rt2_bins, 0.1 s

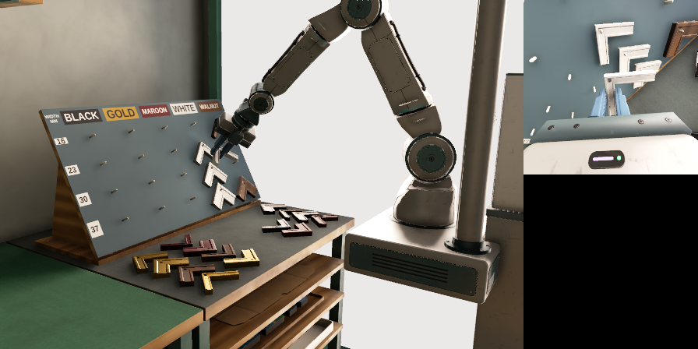R 645 84 217, 68 2 -73, -50 -72 -48, 15. Camera -277 1203 449, 55 -81 -20, -82 -57 1

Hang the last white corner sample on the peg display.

0 146 121 140 128 113 128 255
